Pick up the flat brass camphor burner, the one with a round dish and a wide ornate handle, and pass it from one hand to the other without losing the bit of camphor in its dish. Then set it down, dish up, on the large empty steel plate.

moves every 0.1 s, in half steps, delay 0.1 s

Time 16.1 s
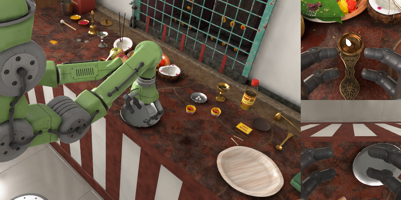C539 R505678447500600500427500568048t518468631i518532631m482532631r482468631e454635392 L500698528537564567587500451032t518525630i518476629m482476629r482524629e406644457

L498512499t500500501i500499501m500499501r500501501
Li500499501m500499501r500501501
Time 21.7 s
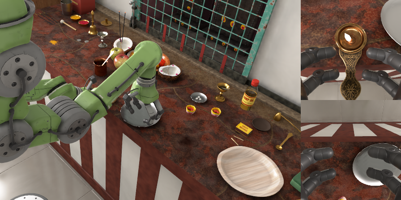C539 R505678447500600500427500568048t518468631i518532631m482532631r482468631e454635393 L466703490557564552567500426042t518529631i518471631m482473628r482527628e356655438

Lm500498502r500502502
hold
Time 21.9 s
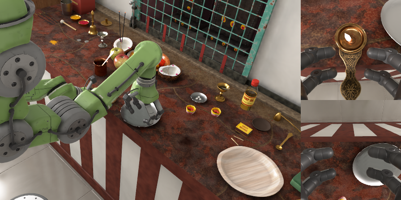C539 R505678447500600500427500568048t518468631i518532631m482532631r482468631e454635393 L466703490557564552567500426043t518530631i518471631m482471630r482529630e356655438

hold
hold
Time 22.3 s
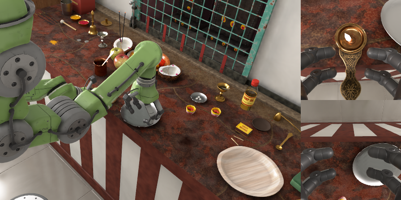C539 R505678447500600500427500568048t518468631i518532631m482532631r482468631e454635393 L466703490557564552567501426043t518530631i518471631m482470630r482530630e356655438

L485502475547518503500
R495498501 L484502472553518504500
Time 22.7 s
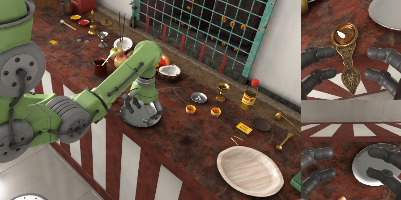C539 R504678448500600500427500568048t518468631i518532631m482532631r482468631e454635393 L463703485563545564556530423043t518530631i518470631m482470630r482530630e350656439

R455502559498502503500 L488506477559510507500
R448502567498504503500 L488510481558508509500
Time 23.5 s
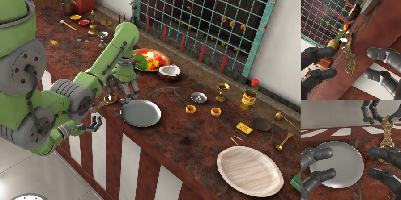C539 R483679475495600494430501572048t518468631i518532631m482532631r482468631e453633410 L459706482564495577539588474043t518530631i518470631m482470630r482530630e358661441

R445502567500504504500e494480552 L493502519547486526500t500494500i500505500m500508500r500492500
R449502565498504503500 L494498517538486537500m500505500r500495500
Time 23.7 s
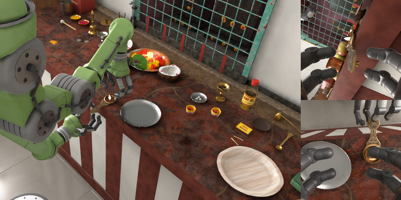C539 R477680483493600493431501573048t518468631i518532631m482532631r482468631e453632415 L458707484561484578533594493040t518528631i518472631m482471630r482529630e365662440

R457500551 L496494514528486535500i500505500m500505500r500495500
R468500537501502503500 L498494508519488526500t500498500i500505500m500505500r500495500
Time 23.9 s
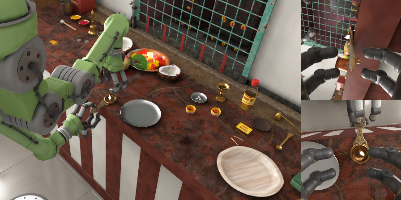C539 R471680490492599491432501574048t518468631i518532631m482532631r482468631e452629421 L457707486559483579519598507033t518524631i518475631m482476630r482524630e367661440

R484500518 Li500505500m500504500r500496500
L501498498502498504500t500498500
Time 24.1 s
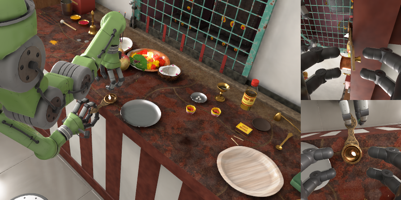C539 R468680493491599491433501574048t518468631i518532631m482532631r482468631e451628425 L457706487557483580511598514030t518523631i518478630m482478630r482522630e368661440

Lt500499500i500501500m500500501r500499500
Lt500499499i500504499m500504499r500496499
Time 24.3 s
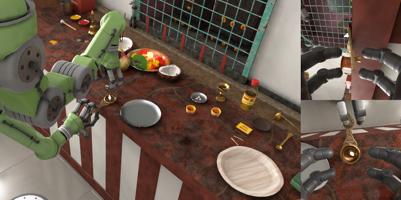C539 R468680493491599491433500574048t518468631i518532631m482532631r482468631e451628426 L457706487557483580510599514027t518522631i518480630m482480630r482520630e368661440

Lt500499500i500501500m500501500r500499500
R498498499 Lt500498499i500503499m500503499r500497499
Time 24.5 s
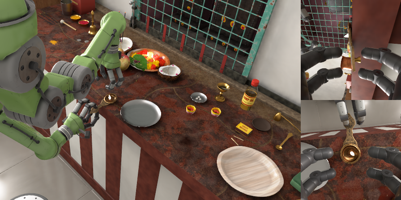C539 R468680493491599492433500574048t518468631i518532631m482532631r482468631e451628425 L457706487557483580510599514025t518522630i518481630m482481630r482519630e368661440

Lt500498500i500499500m500499500r500502500
L501500498
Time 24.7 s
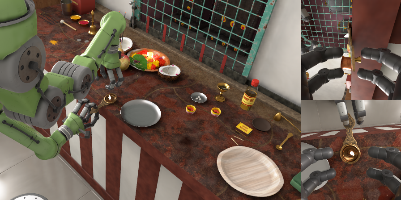C539 R468680493491599492433500574048t518468631i518532631m482532631r482468631e451628425 L457706487557483580510599514023t518521630i518482630m482482630r482518630e368661440

Li500498501r500502501
hold
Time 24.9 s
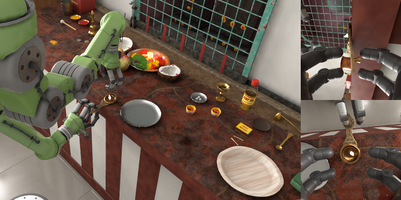C539 R468680493491599492433500574048t518468631i518532631m482532631r482468631e451628425 L457706487557483580510599514023t518520630i518481630m482481630r482520630e368661440

L499498497
hold
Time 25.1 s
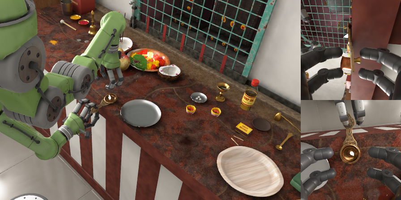C539 R468680493491599492433500574048t518468631i518532631m482532631r482468631e451628425 L457706487557483580510599514023t518520630i518480631m482481630r482520631e368661440

L499500497
L499500495500498500500
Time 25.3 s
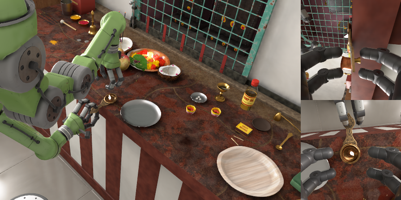C539 R468680493491599492433500574048t518468631i518532631m482532631r482468631e451628425 L457706487557483580510599514024t518520630i518480631m482481630r482520631e368661440

L498500492500496500500t500495500i500505500m500504500r500495500
hold
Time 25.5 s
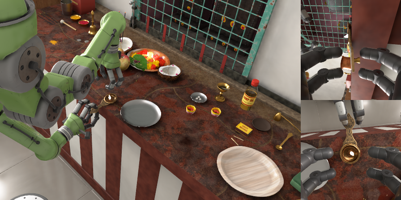C539 R468680493491599492433500574048t518468631i518532631m482532631r482468631e451628425 L457706486557483581510599514023t518520630i518480631m482481630r482520631e369661440

Li500505500m500504501r500495500
Lt500497501i500505500m500505501r500495500
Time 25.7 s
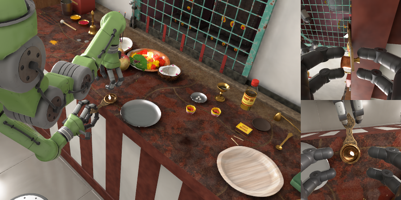C539 R468680493491599492433500574048t518468631i518532631m482532631r482468631e451628425 L457706486556483581510599514016t518516630i518484631m482484630r482516631e369661439

Lt500498500i500505500m500505500r500495500
Lt500497500i500505500m500505500r500495500
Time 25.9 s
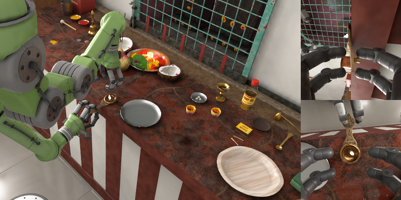C539 R468680493491599492433500574048t518468631i518532631m482532631r482468631e451628425 L457706486556483581510599514012t518514631i518486631m482486631r482514631e369661439

Lt500496500i500505500m500506500r500495500
Li500505500m500505500r500495500
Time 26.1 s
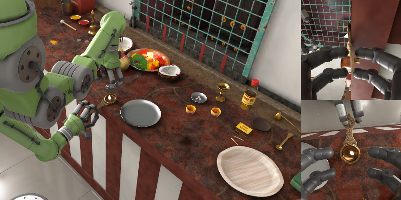C539 R468680493491599492433500574048t518468631i518532631m482532631r482468631e451628425 L457706486556483581510599514007t518513631i518489631m482489631r482511631e369661439

Lt500496500i500505500m500505500r500495500
Lt500496500i500505500m500505500r500495500
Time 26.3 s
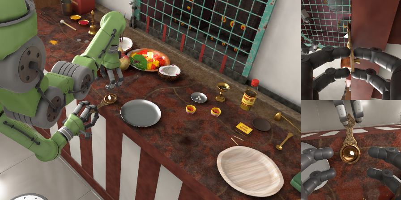C539 R468680493491599492433500574048t518468631i518532631m482532631r482468631e451628425 L457706486556483581510599514002t518510631i518492631m482492631r482508631e369661439

L498496499t500496500i500501500
L500490500t500498498i500505497m500505497r500495497
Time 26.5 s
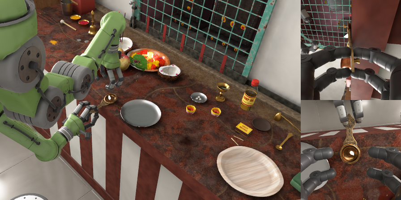C539 R468680493491599492433500574048t518468631i518532631m482532631r482468631e451628425 L457706486556483581510599514000t518509631i518493632m482493632r482507632e369661439

L500480500t500493493i500513490m500513490r500487490
L500472500t500489490i500521484m500519484r500480484
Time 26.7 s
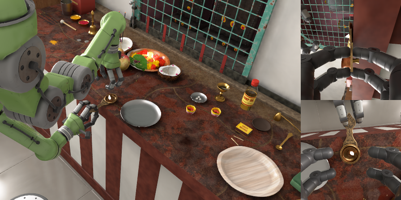C539 R468680493491599492433500574048t518468631i518532631m482532631r482468631e451628425 L457705486556483581510599514000t518508631i518493631m482494631r482506631e368661440

L502466501t500487491i500520484m500520484r500480484
L505460503499500502500i500521485m500521484r500479484
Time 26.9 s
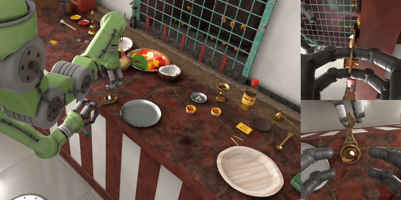C539 R468680493491599492433500574048t518468631i518532631m482532631r482468631e451628425 L457702486556483581510599514000t518508629i518495630m482495630r482505630e366661440

L506460506496500502500
L508462507495500504500
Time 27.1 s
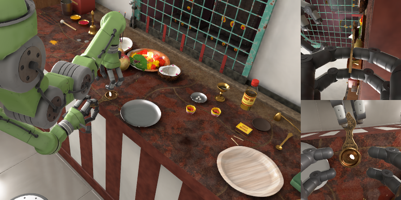C539 R468680493491599492433500574048t518468631i518532631m482532631r482468631e451628425 L458698487556485581508599513000t518508630i518495630m482495629r482505629e363661440

L509464508495500504500r500480486
L511470509493500503500
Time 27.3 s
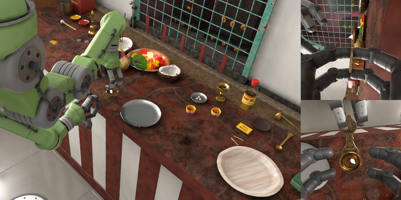C539 R468680493491599492433500574048t518468631i518532631m482532631r482468631e451628425 L459694488556488582507599510000t518508630i518495630m482495630r482505629e360660440

L509478508495500501500
L508484507496500502500
